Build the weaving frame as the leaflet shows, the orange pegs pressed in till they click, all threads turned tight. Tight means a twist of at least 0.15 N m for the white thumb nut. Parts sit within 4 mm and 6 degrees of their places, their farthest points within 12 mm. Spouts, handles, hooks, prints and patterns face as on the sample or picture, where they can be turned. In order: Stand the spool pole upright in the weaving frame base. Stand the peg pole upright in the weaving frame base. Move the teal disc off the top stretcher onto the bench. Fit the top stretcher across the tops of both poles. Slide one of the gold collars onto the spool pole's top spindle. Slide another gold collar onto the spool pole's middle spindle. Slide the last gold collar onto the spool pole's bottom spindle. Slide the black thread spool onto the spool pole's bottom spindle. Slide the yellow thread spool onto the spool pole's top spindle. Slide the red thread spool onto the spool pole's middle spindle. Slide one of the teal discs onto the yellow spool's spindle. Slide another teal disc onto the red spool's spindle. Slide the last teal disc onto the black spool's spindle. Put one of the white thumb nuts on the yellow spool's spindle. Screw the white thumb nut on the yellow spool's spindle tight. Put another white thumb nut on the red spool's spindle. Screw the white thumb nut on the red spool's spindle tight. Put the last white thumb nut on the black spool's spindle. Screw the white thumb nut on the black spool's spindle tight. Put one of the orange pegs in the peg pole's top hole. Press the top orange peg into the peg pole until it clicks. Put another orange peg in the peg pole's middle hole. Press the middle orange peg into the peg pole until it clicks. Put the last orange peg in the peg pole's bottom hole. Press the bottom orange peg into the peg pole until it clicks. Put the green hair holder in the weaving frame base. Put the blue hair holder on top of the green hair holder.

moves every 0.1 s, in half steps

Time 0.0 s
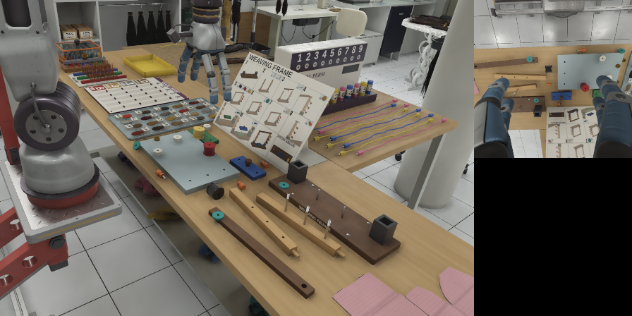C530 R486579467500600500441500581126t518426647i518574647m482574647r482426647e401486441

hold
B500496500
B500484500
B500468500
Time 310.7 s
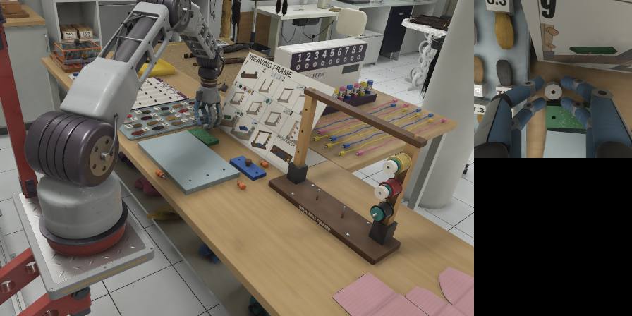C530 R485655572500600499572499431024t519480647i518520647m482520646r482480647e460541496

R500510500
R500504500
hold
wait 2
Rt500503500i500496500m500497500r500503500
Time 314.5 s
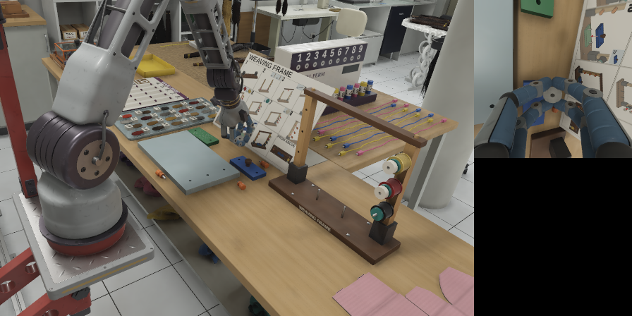C530 R514641518526592530558460571000t519492645i518506645m482507644r482493645e466505458

R543492422496444472500
R536492433497454475500
R533494440498460478500
R535494435498458473500
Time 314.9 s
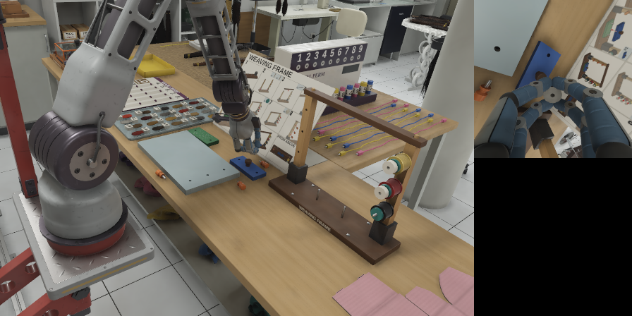C530 R522639504530587539522454586000t519492645i518506645m482507644r482493645e470502448

R543492422498452469500
R546492413498450467500
R545492411498450462500
R545492410496452457500
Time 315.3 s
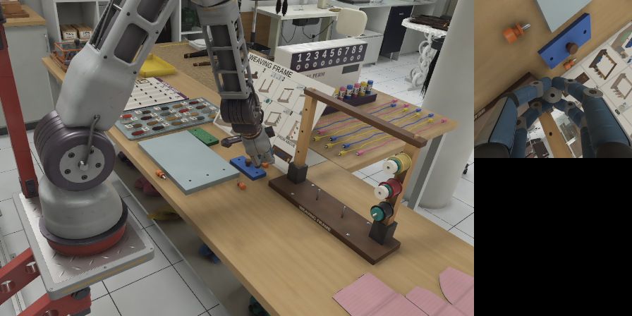C530 R531637486536578551477455586000t519492645i518506645m482507644r482493645e476501437

R545492410493456454500
R545494411492460451500
R545494411491462449500
R546494413489466448500
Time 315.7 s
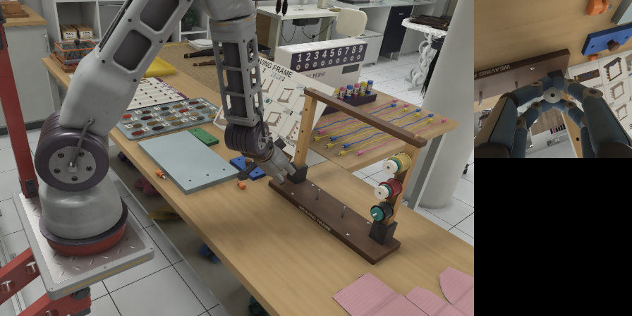C530 R541635467546566559439475575000t519492645i518506645m482507644r482493645e485502424

R543494416488470445500
R540494417486472445500
R542494418484476444500
R542494420480480442500
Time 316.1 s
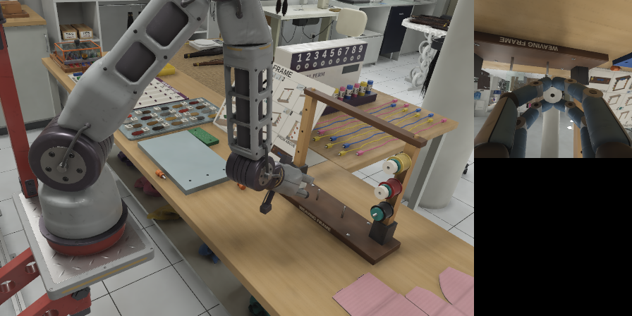C530 R551633450559551563423511562000t519492645i518506645m482507644r482493645e494507411

R540496423479482442500
R537494425479484442500
R537496426477488441500
R536496428477492441500
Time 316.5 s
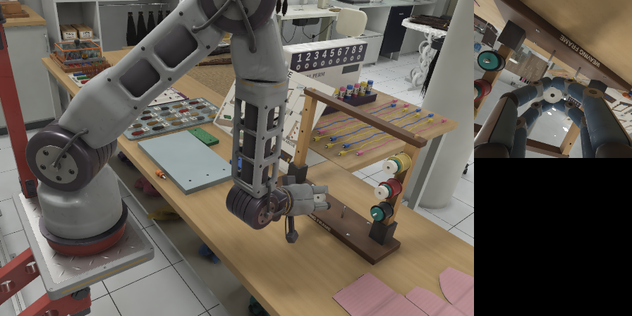C530 R560631434570532563431554549000t519492645i518506645m482507644r482493645e503515397

R536496433474494442500
R534496434472496441500
R534496434472498443500
R531496439473500446500
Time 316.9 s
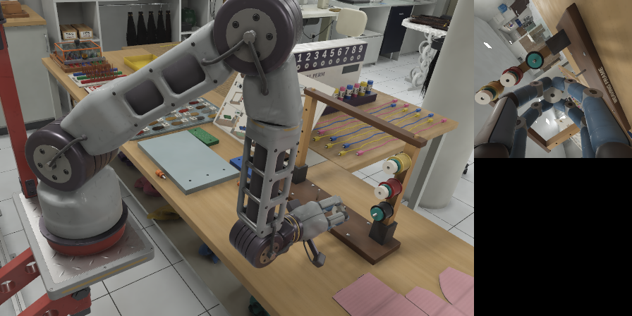C530 R567629419579513561461586533000t519492645i518506645m482507644r482493645e510526385

R528496449475500451500
R520498461480502464500
R512498477489502478500
R505500489496502490500
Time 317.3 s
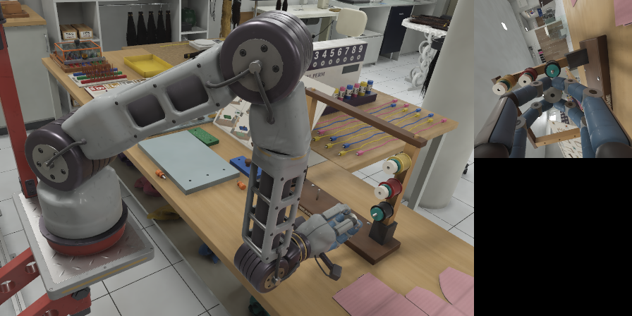C530 R571628412581501559482596523000t519492645i518506645m482507644r482493645e513533377

hold
hold
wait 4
R501502503
hold
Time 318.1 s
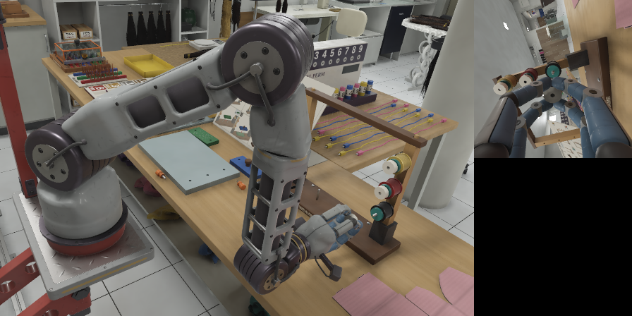C530 R571629412581501559483596523000t519492645i518506645m482507644r482493645e514534377

R500500500
hold
R502500501
R509502504
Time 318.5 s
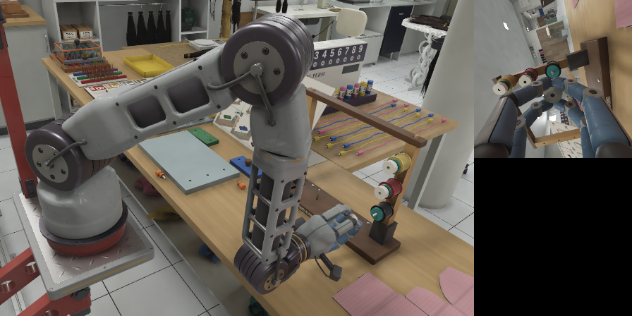C530 R571629412581501559483596523000t519492645i518506645m482507644r482493645e514534377

R521502506
R535502510
R544502514
R541502517
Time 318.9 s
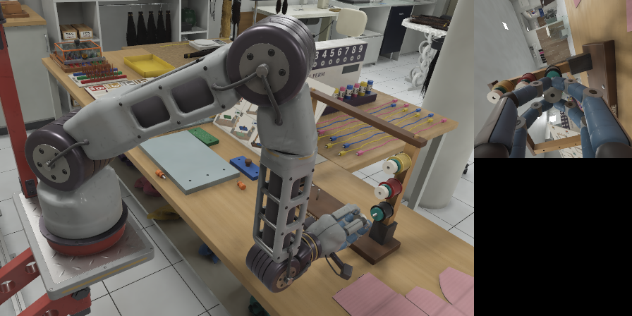C530 R578629414581501559483596523000t519492645i518506645m482507644r482493645e516535381

R533500516500502500500
R523500514
R515500511
R514500508
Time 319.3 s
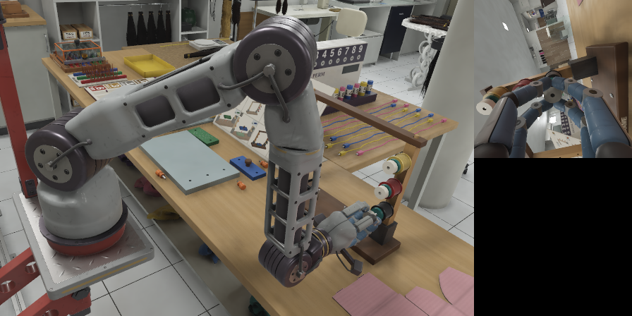C530 R583630417581501558483596523000t519492645i518506645m482507644r482493645e517536384

R511500509
R510500508
R507498505510500506500
R503498503544500531500
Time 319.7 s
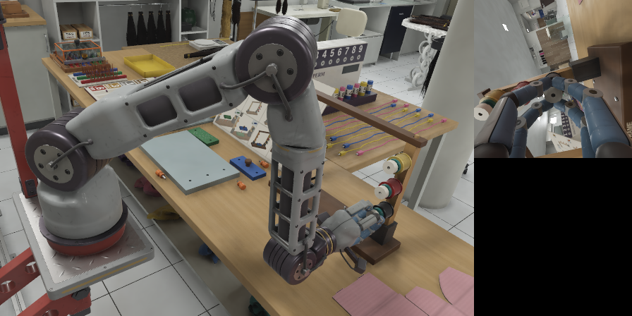C530 R586630418581501558481595525000t519492645i518506645m482507644r482494645e518536386

R501498503579500556500t500503499
R502498501594502567500
R500498500597502568500
R499498502597500568500i500495498
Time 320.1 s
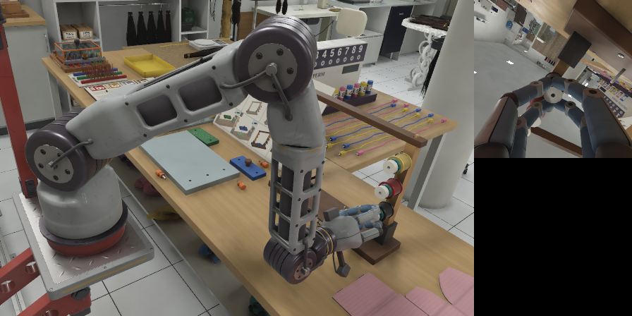C530 R586630418581501558448546572000t519492645i518506645m482507644r482494645e518536386

R501498503597500568500
R502498501597502568500
R502498501597502568500
R500498500596500567500i500495498
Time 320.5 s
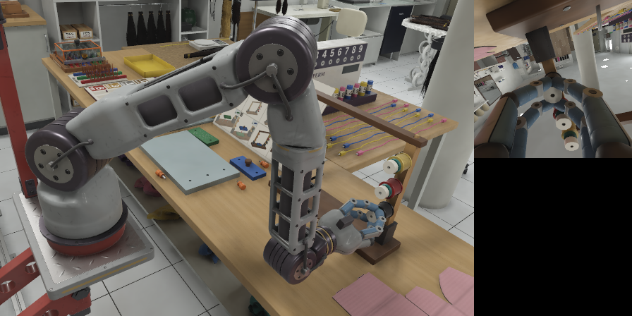C530 R586630419581501558447460575000t519492645i518505645m482507644r482494645e518536386

R500498500596500567500
R502500501597502568500t500504499
R502500501597502568500
R500500500597500568500m500495498
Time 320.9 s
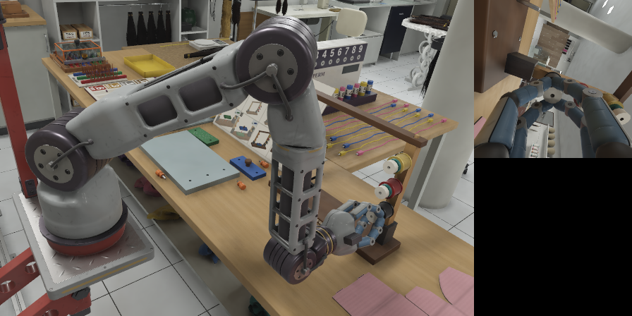C530 R586630419582500558484404523000t519492645i518505644m482507644r482493645e518536386

R500500500597500568500i500496498m500495499
R500500500597500570500t500503499i500498499m500497499r500504499
R499500502597500570500t500502500i500499500m500498500r500502500
R501500503597502568500t500501500i500501500m500499500r500501500
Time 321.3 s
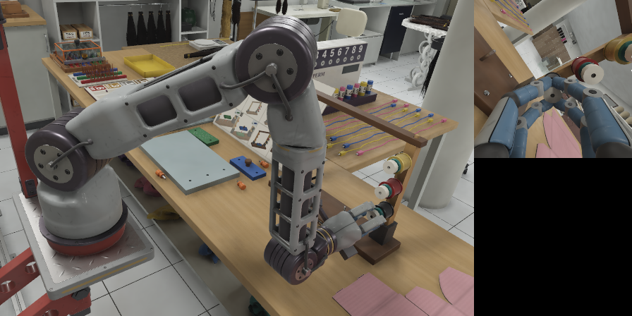C530 R586630418581501559533417455000t519492645i518505645m482507645r482493645e518536386

R501500503596502567500t499500500
R501498503596502567500i500502500m500500501r500499500
R502498501597500568500t500499500
R502498501597500568500i500502501
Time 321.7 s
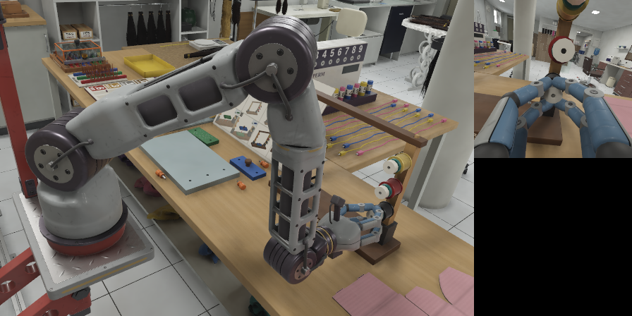C530 R586630419581501558558490419000t518492646i518507645m482508646r482493645e518536386

R502498501597502568500m500501500
R499498502597502568500r500498501
R501498503597500568500
R502500501597500568500t500499501i500501501
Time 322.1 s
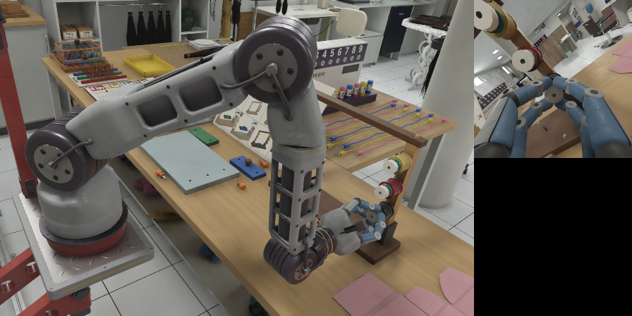C530 R586629419581500558541571442000t519491646i518508645m482509646r482492645e518536386

R502500501587502562500
R502500501551500538500t500498501i500503501m500501501r500497501
R500500500518500514500i500504501r500496501
Ri500505501m500502501
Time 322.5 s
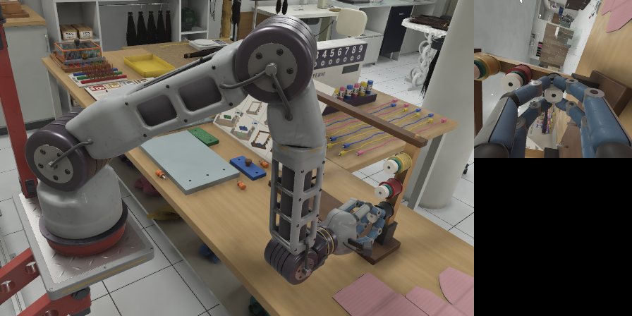C530 R586629419581501558515596477003t519490647i518509646m482510646r482490646e518536386

Ri500504502
Rt500498500i500505502m500503501r500498501
Rt500495500i500508501m500507500r500495500
Ri500505500m500506500r500496500
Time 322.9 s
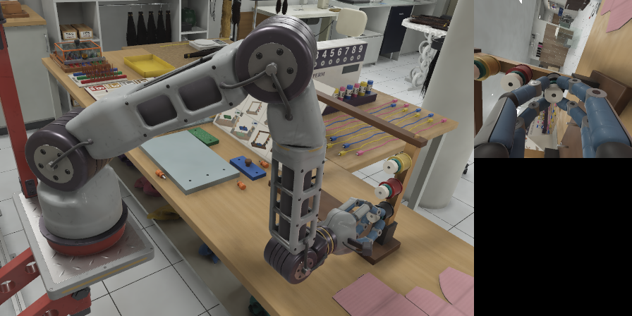C530 R586629419581501558516596477011t519487647i518515648m482513647r482487647e518536386

Ri500502499m500503500
Ri500499499
hold
R500500500492500494500
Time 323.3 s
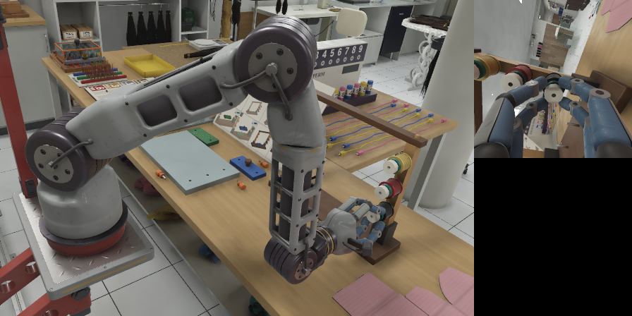C530 R586629419581501558516596476016t519484647i518516647m482516647r482484647e518536386

R500500500456500469500
R500500500420498443500
R500500500404498433500
R500500500401498429500
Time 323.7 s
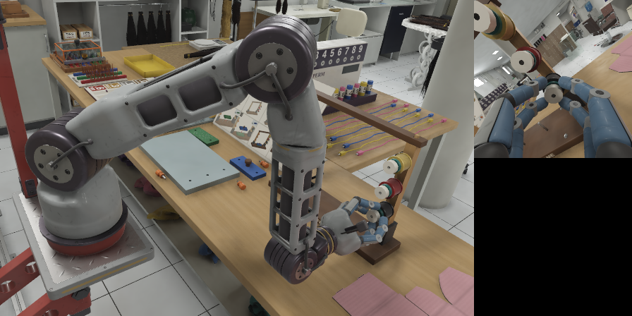C530 R586629419581501558548555432016t519484647i518516647m482516647r482484647e518536386

R499500502401498429500
R500500500401500429500
R500500500401500429500
R500500500401498431500
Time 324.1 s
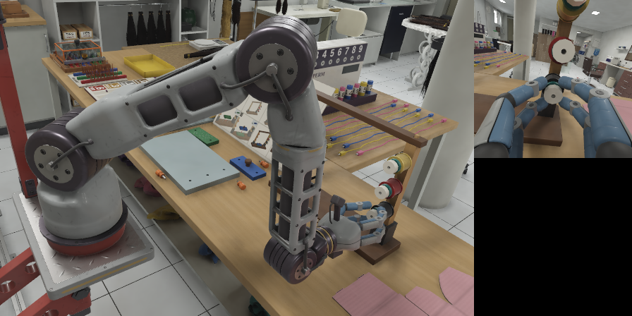C530 R586630419581501558555468423016t519484647i518516647m482516647r482484647e518536386

R500500500403498432500
R500500500403498430500
R500500500401498429500
R500500500401500429500
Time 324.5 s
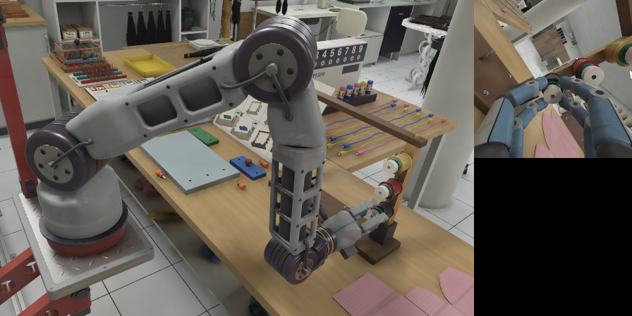C530 R586629419581500558521406472016t519484647i518516647m482516647r482484647e518536386

R500500500401500429500
R500500500401500431500
R500500500401500431500
R500500500401498431500
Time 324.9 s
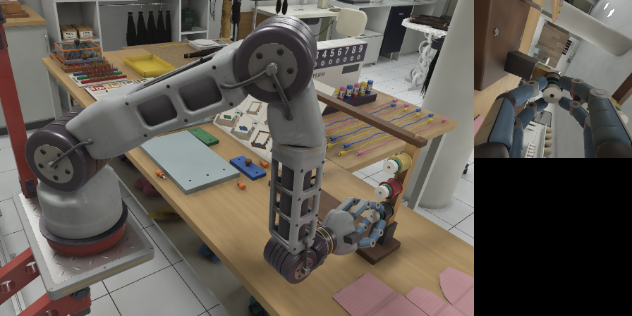C530 R586630419581501558470414542016t519484647i518516647m482516647r482484647e518536386

R500500500401498431500
R500500500401498429500
R500500500401498429500
R500500500403500430500
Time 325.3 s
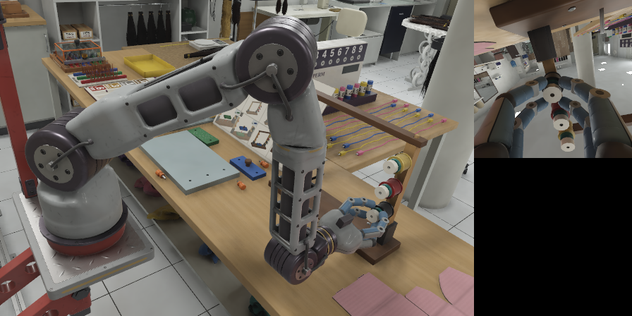C530 R586629419581500559442487580016t519484647i518516647m482516647r482484647e518536386

R500500500403500430500
R500502500401500431500
R500500500401500431500
R500500500401498431500
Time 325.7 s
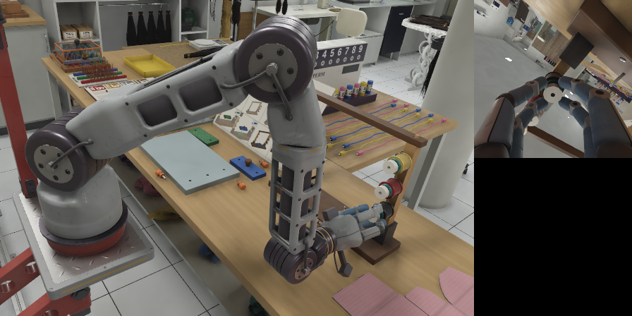C530 R586630419581501558458569558016t519484647i518516647m482516647r482484647e518536386

R500500500401498429500
R500500500412498436500
R500500500447500461500
hold
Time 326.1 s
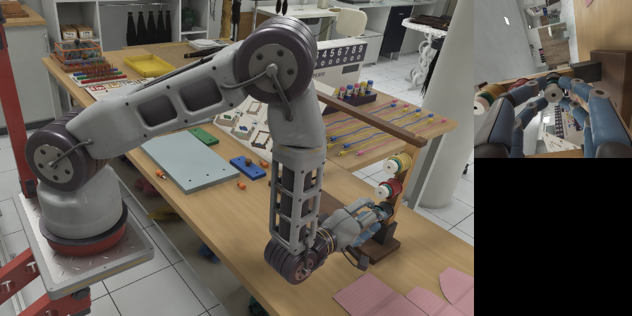C530 R586629419581500558490598514016t519484647i518516647m482516647r482484647e518536386

R500500500496500498500
hold
hold
Rt500503500i500498500m500497500r500502500
Rt500505500i500495500m500494500r500505500
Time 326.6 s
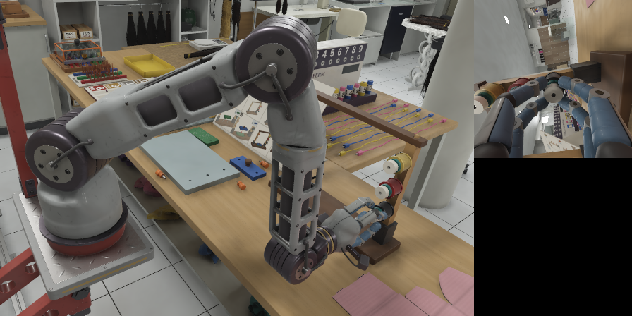C530 R586630419581501558490599513013t519486647i518515647m482515647r482485647e518536386

Rt500505500i500495500r500505500
Rt500502499i500497499m500497498r500502499
R500500500510500506500t500505498i500492497m500492497r500507497
R500500500545500532500t500509496i500487495m500487494r500512495
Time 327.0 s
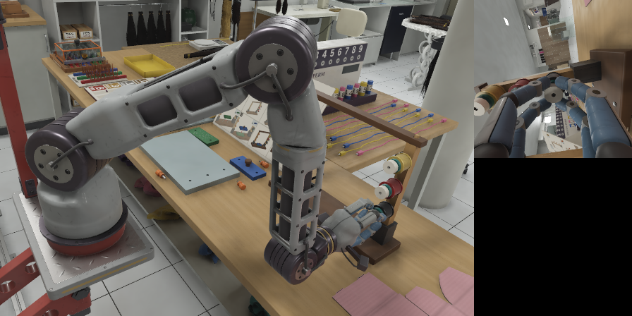C530 R586630419581500558485597520004t519490646i518510646m482509646r482491645e518536386

R500500500579502556500t500507498i500492497m500491497r500508497
R500500500596502567500t500506498i500492497m500492497r500506498
R500498500599500571500i500492496m500491496r500507497
R500498500599500571500i500493497m500492497r500506498
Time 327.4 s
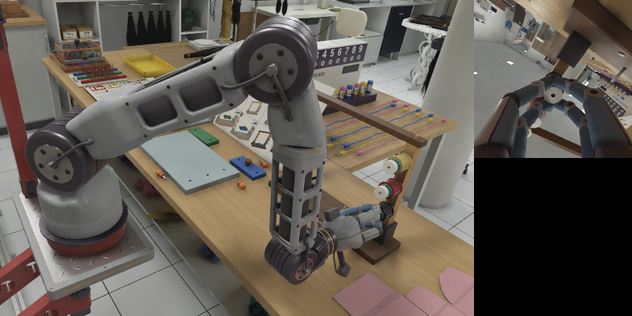C530 R586630419581501559447544572000t519494645i518507645m482506645r482494644e518536386

R500498500599502571500t499503499i500494498m500494498r500505499
R499500502599502569500t499502499i500496498m500496498r500503499
R500500500599502569500t499501499i500498499m500498499r500502499
R500498500599500571500t499500500i500499500m500499500r500501500
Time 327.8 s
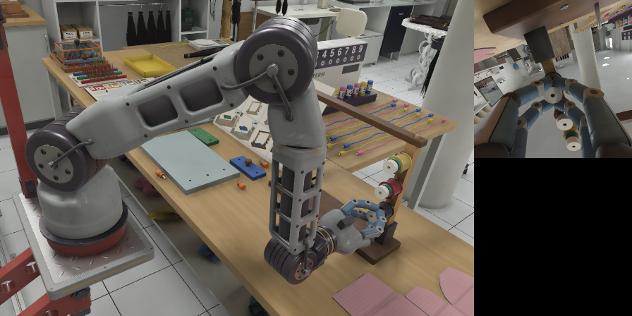C530 R586630419581500558448457574000t519493645i518507645m482507645r482493645e518536386

R500498500599500571500i500500501m500499500r500500501
R500500500599500569500
R500500500599502569500t500501500i500501500m500500501r500499500
R500500500597502570500t501500500
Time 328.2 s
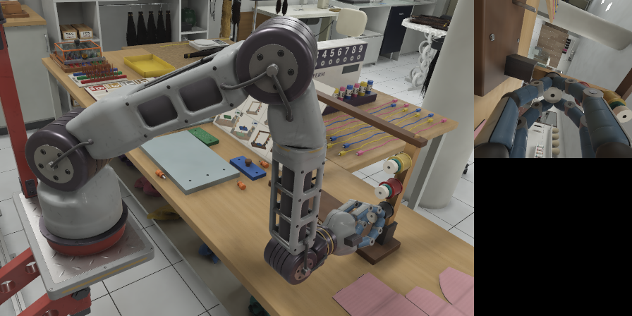C530 R586630419581500558487403519000t518492646i518507646m482507646r482493646e518536386

R500500500597500570500r500499500
R499500502599500569500m500501499
R499500502599502569500t499500500i500501500
R499500502599500571500m500501500
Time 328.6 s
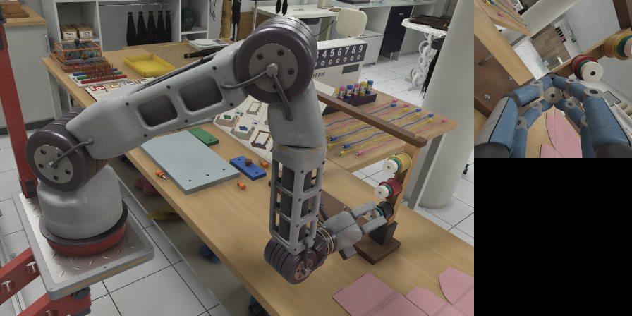C530 R586630419581501558536421451000t519492646i518508646m482508646r482493645e518536386

R500500500599500571500
R500498500599502569500
R500498500599502569500
R499498502599500569500
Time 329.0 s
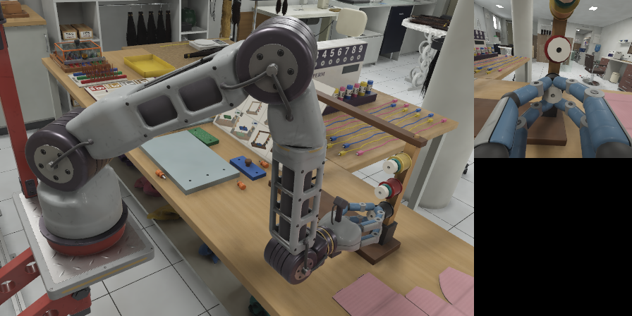C530 R586630419581501558558498419001t518492646i518508646m482508646r482493645e518536386

R500498500599500571500
R500498500599502571500t500499500
R500498500599502571500
R500498500599502569500r500498501
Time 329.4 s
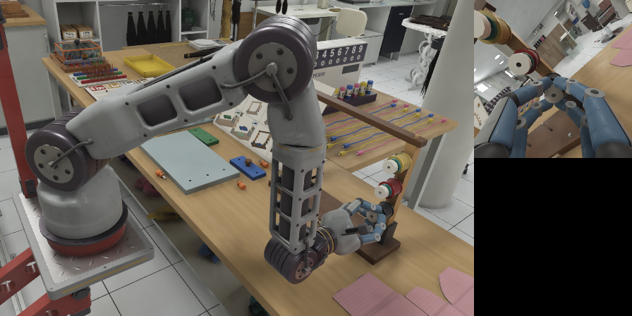C530 R586630419581501558536577448002t518491646i518509646m482509646r482493645e518536386

R500500500589502562500
R500500500554500537500t500502500i500498500m500497499r500501500
R500500500520500515500i500497499r500502499
Rt500502499
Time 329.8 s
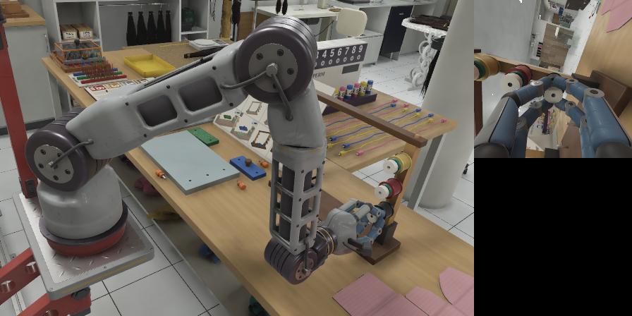C530 R586630419581501558515596478001t518492646i518508646m482509646r482493645e518536386

Rr500501500
Rt500500499i500499500m500498499
Rt500498500i500502500m500501499r500498500
Rt500495501i500505501m500505500r500494501
Rt500493501i500507501m500507501r500492501
Ri500507501m500507501r500492501
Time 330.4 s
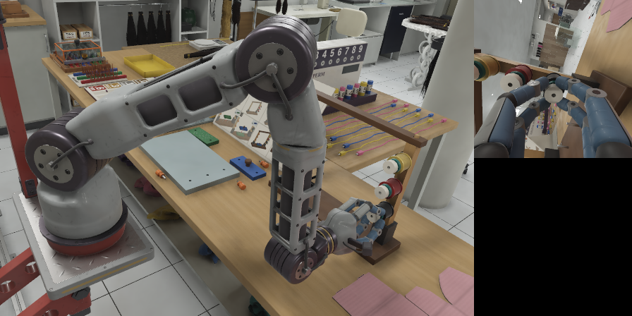C530 R586629419581501558515596477011t518486647i518513647m482514646r482487646e518536386

Ri500506500
Ri500502500m500501500r500498500
hold
R500500500490500492500
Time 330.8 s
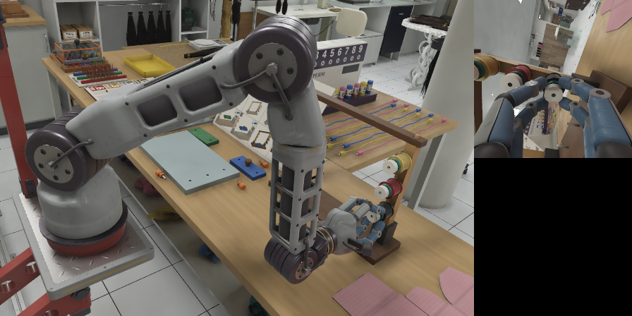C530 R586630419581501558516596477016t518484647i518516647m482516647r482484647e518536386

R500500500455500467500
R500500500420500443500
R500500500404498433500
R500500500403498432500
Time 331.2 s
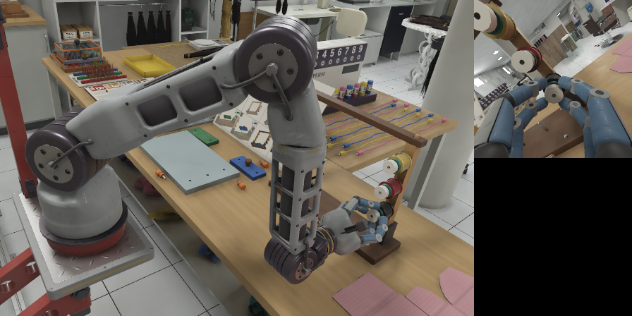C530 R586629419581500558549554432016t518484647i518516647m482516647r482484647e518536386

R500500500403500432500
R500500500401500429500
R500500500401498429500
R500500500401498431500
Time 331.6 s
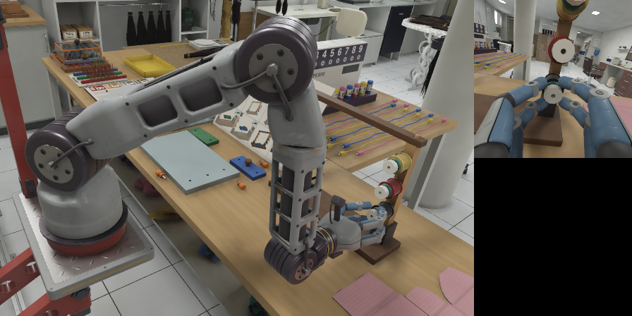C530 R586629419581500558556469423016t518484647i518516647m482516647r482484647e518536386

R500500500401500431500
R500500500401498429500
R500500500401498429500
R500500500401500429500
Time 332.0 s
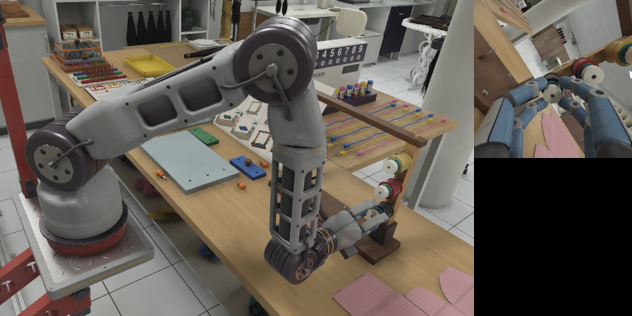C530 R586629419581500558520406472016t518484647i518516647m482516647r482484647e518536386

R500500500401500431500
R500500500401498431500
R500500500401498431500
R500500500403498430500
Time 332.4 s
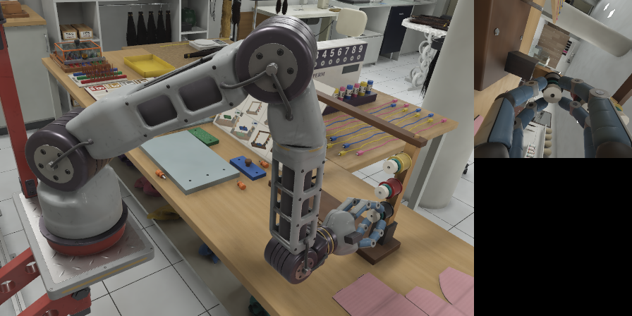C530 R586630419581501558470415543016t518484647i518516647m482516647r482484647e518536386

R500500500403498430500
R500500500401500429500
R500500500401500429500
R500500500401500431500
